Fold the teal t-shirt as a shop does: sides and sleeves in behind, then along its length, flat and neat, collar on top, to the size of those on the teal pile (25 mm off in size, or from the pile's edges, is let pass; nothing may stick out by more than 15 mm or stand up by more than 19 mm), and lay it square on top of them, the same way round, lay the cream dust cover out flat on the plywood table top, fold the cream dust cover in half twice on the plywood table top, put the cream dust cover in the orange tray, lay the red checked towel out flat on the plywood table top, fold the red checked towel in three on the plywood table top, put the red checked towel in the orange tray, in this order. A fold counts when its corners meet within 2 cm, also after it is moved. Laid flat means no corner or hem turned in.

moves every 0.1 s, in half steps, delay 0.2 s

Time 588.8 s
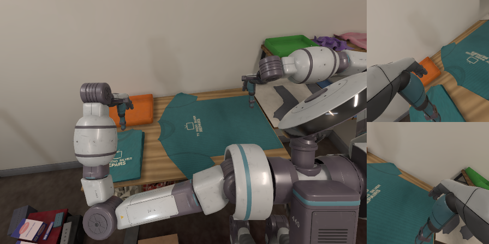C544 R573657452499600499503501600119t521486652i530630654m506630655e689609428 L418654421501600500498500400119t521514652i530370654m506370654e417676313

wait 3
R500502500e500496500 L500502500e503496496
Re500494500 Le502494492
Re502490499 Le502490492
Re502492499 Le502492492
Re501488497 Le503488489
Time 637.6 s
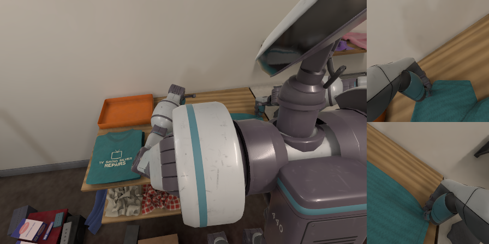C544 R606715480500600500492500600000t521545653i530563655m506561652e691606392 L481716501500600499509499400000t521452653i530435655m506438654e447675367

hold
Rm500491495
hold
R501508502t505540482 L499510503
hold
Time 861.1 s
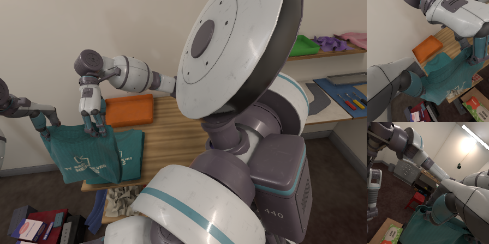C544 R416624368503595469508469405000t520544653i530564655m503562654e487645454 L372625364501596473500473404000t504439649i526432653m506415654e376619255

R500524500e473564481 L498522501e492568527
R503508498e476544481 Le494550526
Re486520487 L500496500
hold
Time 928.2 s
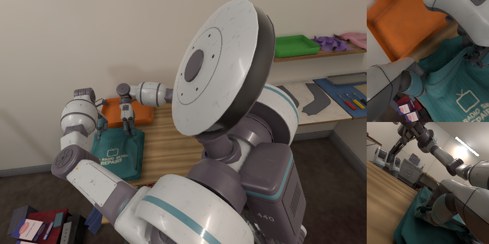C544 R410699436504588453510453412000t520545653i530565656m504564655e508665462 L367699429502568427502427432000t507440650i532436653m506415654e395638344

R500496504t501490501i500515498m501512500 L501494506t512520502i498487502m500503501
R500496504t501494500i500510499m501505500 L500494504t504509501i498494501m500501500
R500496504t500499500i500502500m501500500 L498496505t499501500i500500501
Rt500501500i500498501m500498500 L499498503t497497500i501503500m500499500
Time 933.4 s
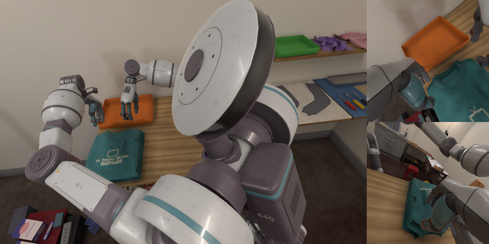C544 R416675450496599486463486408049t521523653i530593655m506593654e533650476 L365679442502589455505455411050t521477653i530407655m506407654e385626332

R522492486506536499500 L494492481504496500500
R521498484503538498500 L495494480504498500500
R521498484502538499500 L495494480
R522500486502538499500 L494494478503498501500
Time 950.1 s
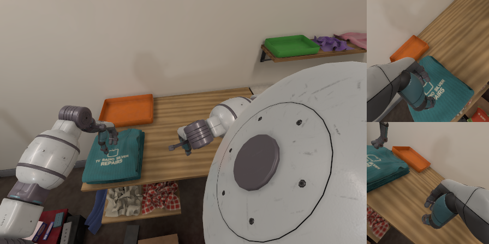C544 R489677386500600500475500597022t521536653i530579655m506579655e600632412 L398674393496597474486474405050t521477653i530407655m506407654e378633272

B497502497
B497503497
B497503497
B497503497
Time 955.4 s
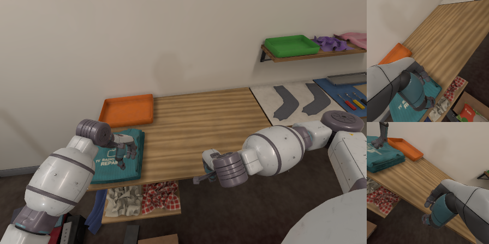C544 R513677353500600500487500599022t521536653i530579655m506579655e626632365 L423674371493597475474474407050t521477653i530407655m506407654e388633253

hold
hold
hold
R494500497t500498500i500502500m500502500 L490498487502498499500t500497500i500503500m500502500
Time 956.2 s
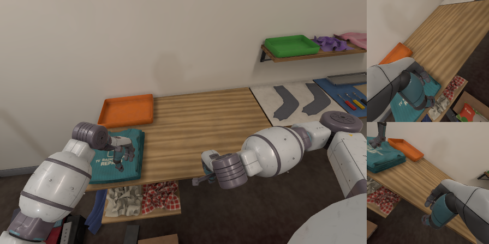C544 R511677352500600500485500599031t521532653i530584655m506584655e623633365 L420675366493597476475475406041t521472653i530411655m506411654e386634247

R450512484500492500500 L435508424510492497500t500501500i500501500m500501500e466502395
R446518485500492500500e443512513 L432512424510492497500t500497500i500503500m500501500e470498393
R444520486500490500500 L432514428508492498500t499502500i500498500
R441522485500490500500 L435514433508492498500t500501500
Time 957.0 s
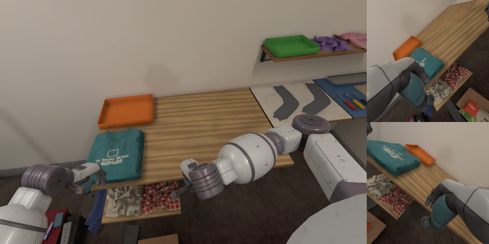C544 R489684346500600500473500596035t521530653i530586655m506586655e601640369 L394680339498599488486488402036t522470653i530414654m506414654e377635208

R433534478501490502500e435522498 L438530455506490499500
R427540477500490500500e431526495 L437538457507490501500
R422546475500490500500e427528493 L436546460507490501500
R420554472501488502500e427530488 L438556464506492499500
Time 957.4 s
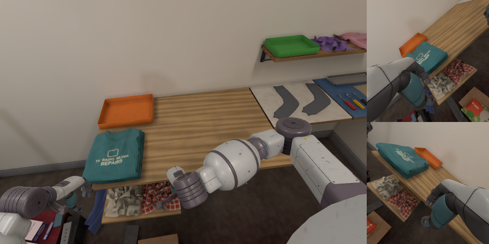C544 R475691341500600500467500594035t521530653i530586655m506586655e587644369 L382686330499600494492494401036t522470653i530414654m506414654e376634194

R421558473501490502500e430530486 L443560468506492499500
R425558480501490502500e437530485 L450560476507490501500
R428562486501490502500e445530483 L458562482507490501500
R435566491501490502500e453532483 L462562489504492500500
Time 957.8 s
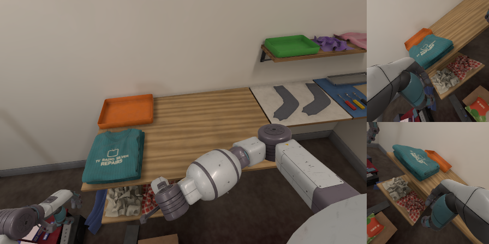C544 R459702336501600500460500592035t521530653i530586655m506586655e572649366 L370697323500600498498498400036t522470653i530414654m506414654e377635185

R438566496504490503500e460530481 L466562496501492502500
R444574499505492504500e464532481 L474568499500492500500
R446576503505492504500e468532479 L477568499500492500500
R455574505505494504500e473530481 L479566496500494500500
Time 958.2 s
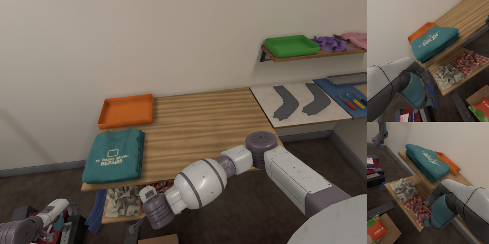C544 R446716334500600502454498589035t521530653i530586655m506586655e562656362 L363710322500600500504500400036t522470653i530414654m506414654e378639185

R462564505505494504500e479526482 L486556499501494502500
R473552506502496503500e488522486 L492544498
R481536506502496503500e492516491 L496530500501496502500
R491518505 L497516499
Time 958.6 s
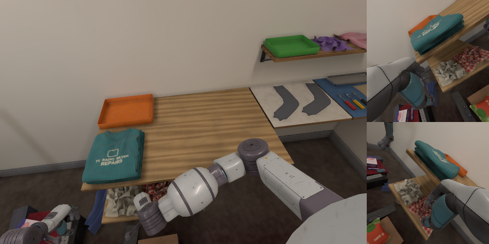C544 R437729335499600504451496587035t521530653i530586655m506586655e557661359 L360722321500600500508500400036t522470653i530414654m506414654e379643186

hold
hold
hold
R500502500e503508496
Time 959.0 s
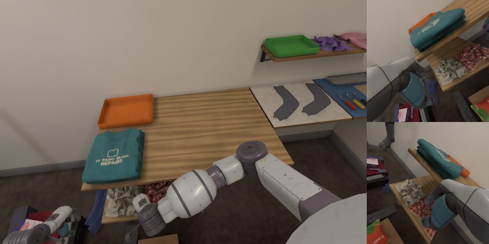C544 R436732336497600505450494586035t521530653i530586655m506586655e557662358 L359724321500600500509500400036t522470653i530414654m506414654e379644186

R498512497e518568474 L502512499e504526500
R500530496e530640444 L502532499497500499500e510562497
R502550495499500498500e536684420 L503552498e514592497
R500556500e530684407 L500556500e516596496
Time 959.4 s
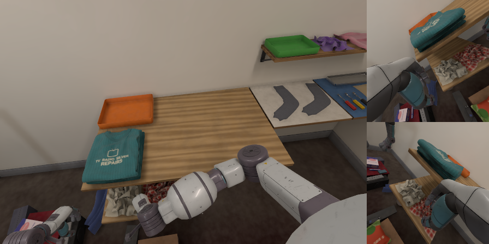C544 R436734335497600504450495586035t521530653i530586655m506586655e560675353 L360727321500600500509500400036t522470653i530414654m506414654e380649186

R498554501e521664403 L498554501e516590496
R499546503e512632420 L498546501e512576498
R499538503e506614425 L501540502e511570499
R497536504e502614414 L498538501501500502500e512570498
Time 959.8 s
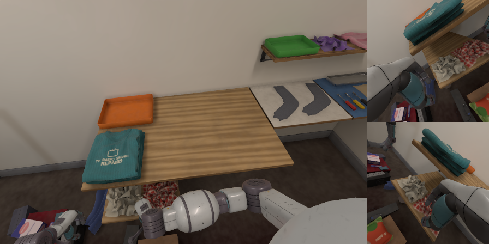C544 R436746335498600503449497586035t521530653i530586655m506586655e564708335 L360738321501600499509499400036t522470653i530414654m506414654e383667186

R499532503504500503500e495616402 L499532503e513572499
R497516504e487602399 L497516502e512562500
R499502503e487562424 L499502503e507536501
Re492524461 Le504512500
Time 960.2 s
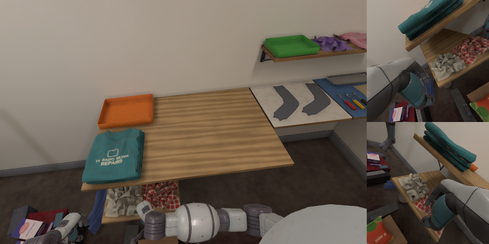C544 R436752336497600503449496586035t521530653i530586655m506586655e564730317 L359745321500600500509500400036t522470653i530414654m506414654e386681185

hold
L500504500500500500500
hold
Lt500502501i500497501m500501500
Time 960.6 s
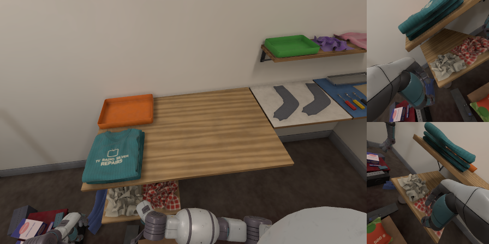C544 R436752336497600504449495586035t521530653i530586655m506586655e563733313 L360744322500600500509500400036t522470653i530414654m506414654e386683186

Lt499512503i498486503m501511493
Lt499527502i495475502m501523472
Lt500535499i493465498m502529451
Lt501531496i494473496m502518451
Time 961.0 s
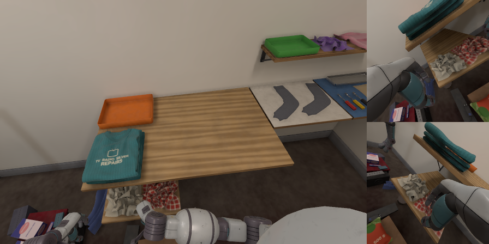C544 R436752336497600504449495586035t521530653i530586655m506586655e563733313 L359744322500600500509500400049t521482656i528400657m506427644e386683185

Li497483496
Lm501501487
Lm500501495
hold
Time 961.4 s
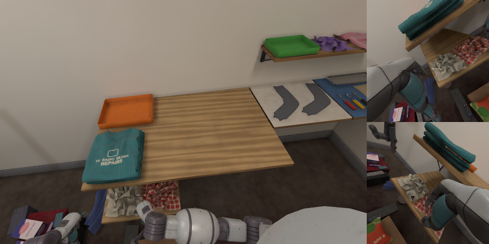C544 R436752336497600504449495586035t521530653i530586655m506586655e563733313 L359744321500600500509500400084t522512652i522372653m508445595e386683185

Lt500501500m500500499
hold
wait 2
R500502500502502499500 L501504502500496500500t500492502i499509502
R500506500503502501500 L502508503502492499500t500489502i499512502
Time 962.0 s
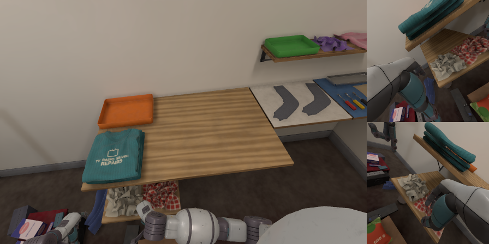C544 R436752336497600504449495586035t521530653i530586655m506586655e563733313 L359744322500600500509500400086t521514652i522371653m508446593e386683185

R499510498504502503500 L503514505501486497500t500487501i500514501
R499512498504500503500 L501520506501482497500t500488500i500511500
R499514498506500503500 L501524511501476497500t500490500i500510500
R499516498506502503500 L502528512503474496500t500490500i500510500
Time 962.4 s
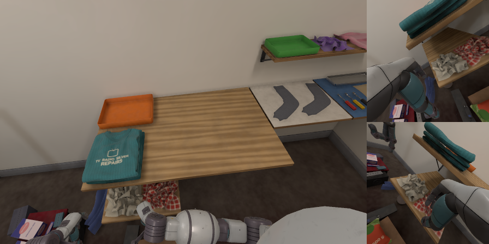C544 R436753336496600507451492587035t521530653i530586655m506586655e563734312 L360747323501600501518500402063t522500653i522387655m508446593e387685186

R498518497507502505500 L503528514503472496500t500490500i500511500
R496518497507502505500 L503530514503472496500t500489500i500511500
R497518499509502504500 L503528514501472497500t500490500i500511500
R496518497508502502500 L504528516501472497500t500490500i501511500
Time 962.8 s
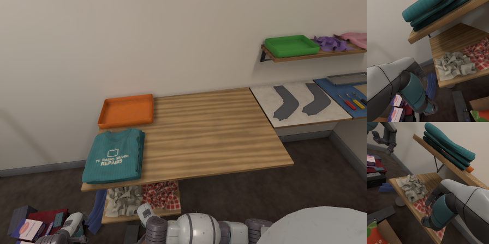C544 R435757336493599512452486587035t521530653i530586655m506586655e565735310 L360752325504600503537501407044t522488653i522400655m508446593e390690188

R496518497507502505500 L503528517503472498500t500491500i501511500
R496520497507502505500e507502496 L505530518503472498500t500491500i501511500
R497520499507502505500 L505528518501472497500t500490500i500505500
R496518500506502503500 L505526520501472497500t500490500i500504500
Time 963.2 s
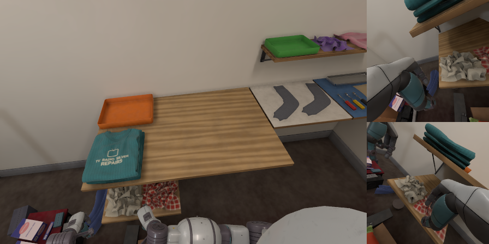C544 R435761336491598517454480586035t521530653i530586655m506586655e566736308 L361758329506600505554501416026t522476654i523414655m509446593e394697191

R496520497506502503500 L505528520503472496500t500493498i501509498m500500499
R495518498507502505500 L504528519503472498500t500500499i500501500m499500500
R496518497509504504500 L506528519503472498500t500499500i500499500m500500501
R496518497509504504500 L507528521503474498500t500492499i501506499m500500499
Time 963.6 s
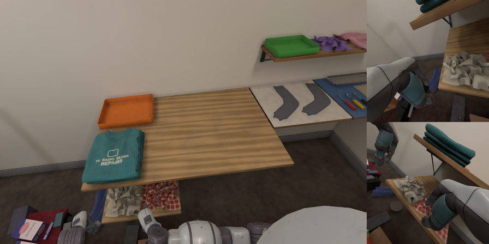C544 R434764336489597522456475586035t521530653i530586655m506586655e567737307 L362764333508599508570500429013t522467652i523421654m508446592e399704196

R494518497509504504500 L507528524505474497500t502478495i503520494m501501496
R493520499510504506500 L507526524506472499500t500501501i500498501m501500500e527532528
R494520501510504506500 L508526527506472499500t499507502m500500502
R494518501509504504500 L509524529506472499500
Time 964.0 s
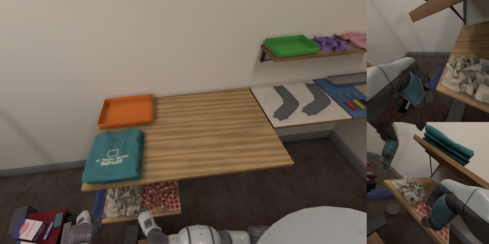C544 R432768336487595529459468586035t521530653i530586655m506586655e567738304 L363769337508599513582501443000t523454650i525431652m509446591e405711202

R492518502509504504500 L509524529507472496500
R491520500509502504500e495500496 L508528527507474496500
R492522502509502504500e496500497 L507528528506474499500
R490520503509504504500e493500495 L507528528506472499500
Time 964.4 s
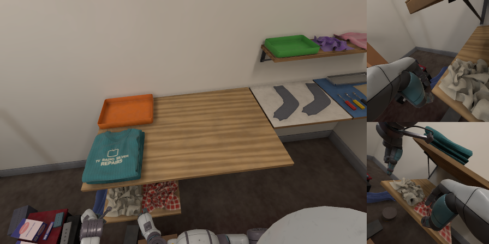C544 R431772336485592536462461584035t521530653i530586655m506586655e566739302 L365774343508598519592500460014t521466653i523418655m509446593e412718209

R490524503509504504500 L508530530506472499500
R490524503510504506500 L507532528505474497500
R490526503513504507500 L506534531503478498500
R490528506513504507500 L503536530504482500500
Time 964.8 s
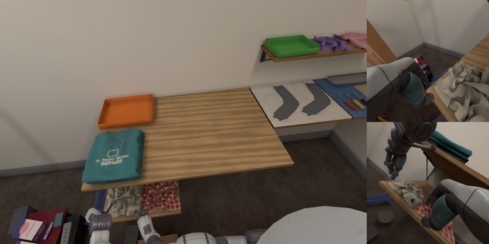C544 R429776337483589542466455582035t521530653i530586655m506586655e564739300 L366781349505597524598500478014t521466653i523418655m509446593e420723218

R488530507513504507500 L504536528503486501500
R489528509512504505500 L502534524503490501500
R491520505511504503500 L502526520501492502500
R495514503508502502500 L500520512501494502500
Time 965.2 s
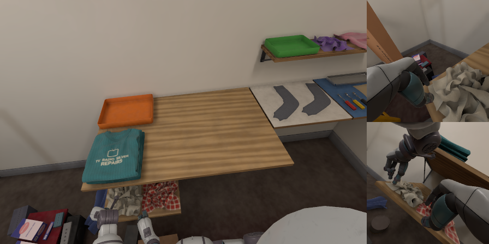C544 R427782339481584551470446579035t521530653i530586655m506586655e561739298 L367788355503596527599500489014t521466653i523418655m509446593e425726226

R498508501
hold
hold
hold
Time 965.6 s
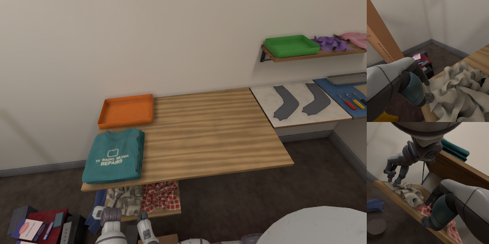C544 R426783340481582554472443577035t521530653i530586655m506586655e560739297 L367790357502596527600500491014t521466653i523418655m509446593e427726229

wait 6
L498500501
hold
hold
hold
L498508497500494500500e499498503
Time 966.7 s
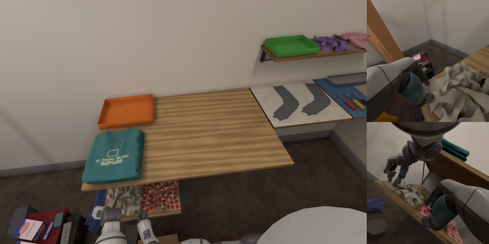C544 R426783340481582554472443577035t521530653i530586655m506586655e560739297 L367790357502596527600500491014t521466653i523418655m509446593e427726229

L497514495500488500500
L496518493499484498500
L497516495499484498500
L496510497500490500500
hold
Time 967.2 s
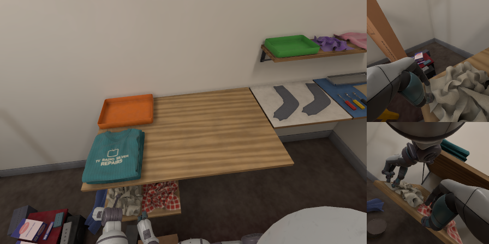C544 R426783340481582554472443577035t521530653i530586655m506586655e560739297 L366793356501596527600500499014t521466653i523418655m509446593e429727231

hold
hold
L500504500
Lt501500500
L500506500
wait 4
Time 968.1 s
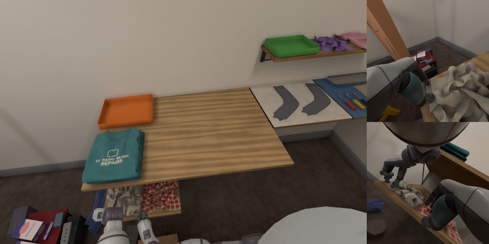C544 R426783340481582554472443577035t521530653i530586655m506586655e560739297 L366793356500596528600499502014t521466653i523418655m509446593e429727232

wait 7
Lt500496500i500505500
Lt500495500i500506500
Li500507500
Lt500494500i501507500
Lt500494500i501507500
Lt500494500i501507500
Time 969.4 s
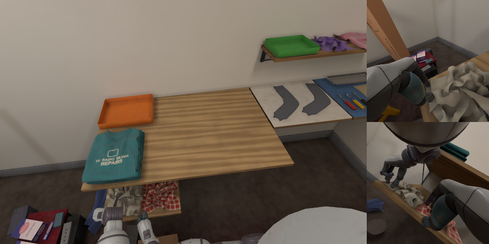C544 R426783340481582554472443577035t521530653i530586655m506586655e560739297 L366793356500596528600499502008t521464654i524425655m509446593e429727232

Lt500493499i501507499
Lt500492499i501507499
Lt500492499i501506499
hold
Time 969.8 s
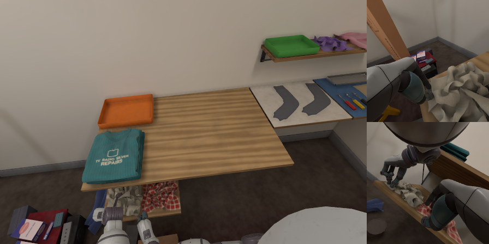C544 R426783340481582554472443577035t521530653i530586655m506586655e560739297 L366793356500596528600499502000t522458654i525434655m509446593e429727232

Lt499494499i500503499
hold
Lt499494500
Lt499494500
Lt499493499
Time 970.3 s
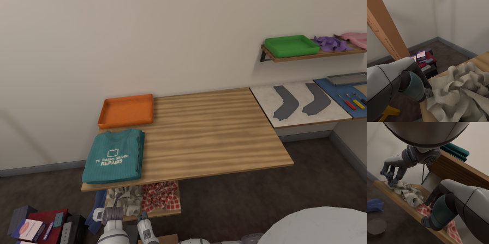C544 R426783340481582554472443577035t521530653i530586655m506586655e560739297 L366793356500596528600500502000t522454654i525437655m509446593e429727232

L499508498t499492499i500501500
Lt501482494i502513496m500500498
Lt503469487i505528488m500501496
Lt505459479i508539479
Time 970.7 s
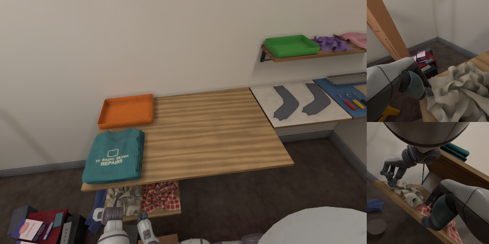C544 R426783340481582554472443577035t521530653i530586655m506586655e560739297 L366793356500596528600500502000t522451655i525434655m509446593e429727232

Lm500500496
Lt505460480m500500496
Lm500500496
Lm500500496
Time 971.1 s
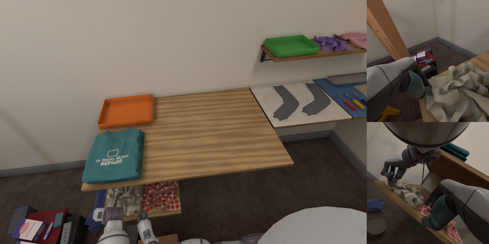C544 R426783340481582554472443577035t521530653i530586655m506586655e560739297 L366793356500596528600500502000t522449654i525436655m509446588e429727232

Lm500500496
Lm500500496
Lm500500496
Lm500499497
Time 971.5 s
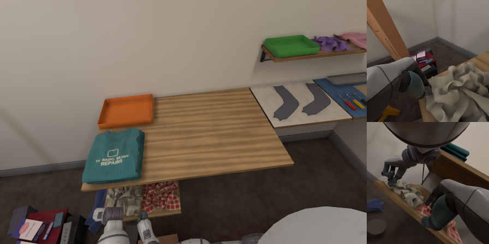C544 R426783340481582554472443577035t521530653i530586655m506586655e560739297 L366793356500596528600500502000t521449654i525436655m509446583e429727232

hold
L499508498m500498498
hold
hold
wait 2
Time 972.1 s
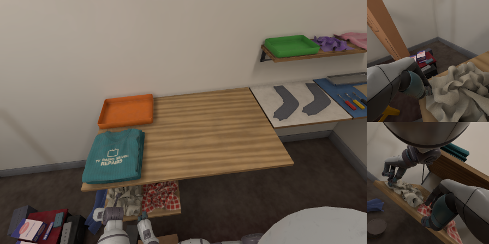C544 R426783340481582554472443577035t521530653i530586655m506586655e560739297 L366793356500596528600500502000t521449654i525436655m509444578e429727232

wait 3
L499500498
L498498497
L498492497
L497484495t504466485i506532484
L497478495t504472488i505526488m500499498
L496478493t503476491i504522491
L495480491498502501500t504472489i505526489m500500499
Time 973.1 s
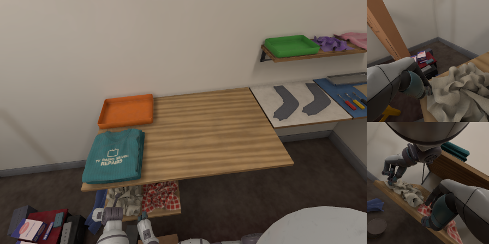C544 R426783340481582554472443577035t521530653i530586655m506586655e560739297 L365791355499596527600500503000t521449654i525436655m509444578e428727230

L494480490t504469487i506530486m500501501
L493480488497504499500t501499499i500499500m500502506
L492482486i500499500m500502510
L489482485497502499500t501500499m500501511
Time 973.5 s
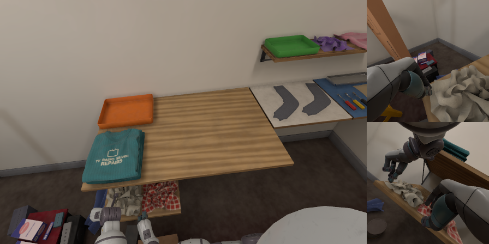C544 R426783340481582554472443577035t521530653i530586655m506586655e560739297 L364787353499596527600500501000t520449654i525436655m509444577e427726228

L488484484497502499500t503477491i504523491m500499499
L487484485m500500496
L489488485498502501500t502484494i503515494m500500496
L491492489498502501500t501494498i500505498m500500496
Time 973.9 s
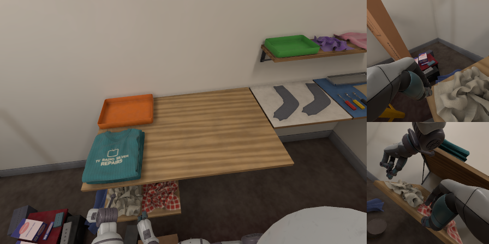C544 R426783340481582554472443577035t521530653i530586655m506586655e560739297 L362783350500597525600500500000t521449653i526435655m509445585e425725225

L493494492t501498499i500501500
Lm500499499
Lm500500502
Lm500500504
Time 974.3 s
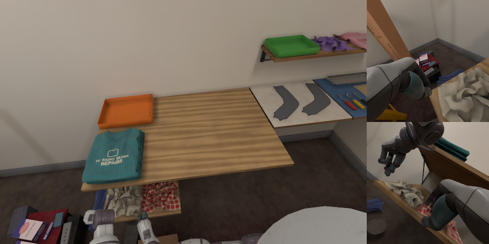C544 R426783340481582554472443577035t521530653i530586655m506586655e560739297 L361781348500597524600500499000t520450653i526434656m509445580e423725223

L500500500
Lm500501503
L504502500t500497498
L509504504
